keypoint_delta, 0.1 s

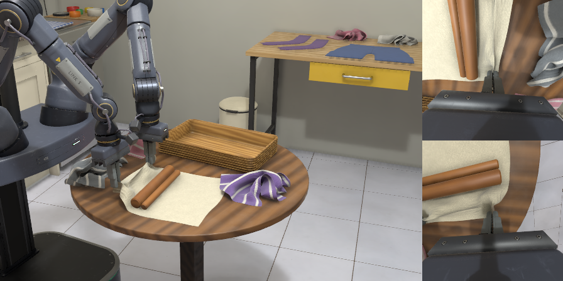R -270 680 1304, 7 100 -4, -46 0 -89, 2. L -187 678 1454, 0 100 0, -92 0 39, 2. Camera 731, 0 39 92, 100 0 0

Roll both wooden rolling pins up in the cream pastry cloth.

R500498499498501495502501503 L501500499504499499495499503
